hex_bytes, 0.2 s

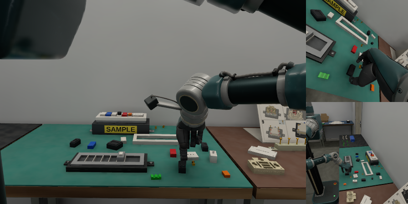R 90 265 562, 0 100 0, 8 0 100, 33, tips 15 13 125, 15 79 125, 6 43 74, -10 40 66, -22 39 59. Base. Camera 309, 0 19 98, 100 -2 0

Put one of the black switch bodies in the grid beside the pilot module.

8058088058038077FAA78800800800800800800800800800800800800800800800800800800
